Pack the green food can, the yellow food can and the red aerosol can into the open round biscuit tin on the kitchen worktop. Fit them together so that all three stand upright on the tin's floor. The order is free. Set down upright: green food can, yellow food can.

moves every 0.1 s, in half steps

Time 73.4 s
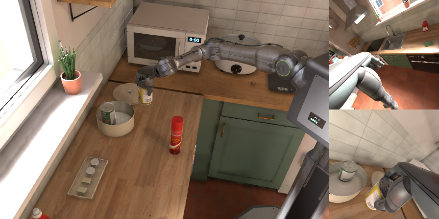C540 R484745579490599512435484574066t519512648i525595649m505598649r485591645l467592630e575701609 L658650339500600500583500556114t518513647i525376648m505376649r485375645l467377622e766596363

R377496477501480504500
R388496480501480504500
R403496482501484504500
R430494487501488504500t499546489
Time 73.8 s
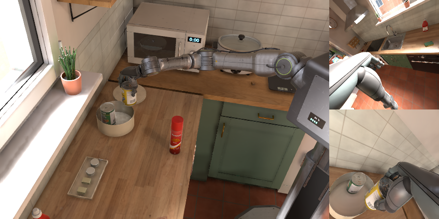C540 R464745576489599511427484567066t519512648i525595649m505598649r485591645l467592630e566710596 L658650339500600500583500556114t518513647i525376648m505376649r485375645l467377622e767596363

R451494489501492504500
R476494494
hold
R501496498
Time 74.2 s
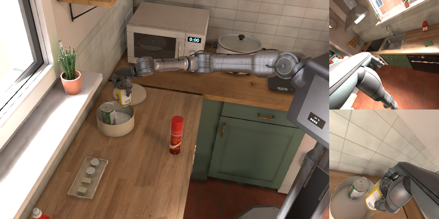C540 R459745575487599511426483565066t518512648i525595649m505598649r485591645l467592630e562711591 L658650339500600500583500556114t518513647i525376648m505376649r485375645l467377622e767596363

hold
hold
R501496496502504501500
R500500494502510501500
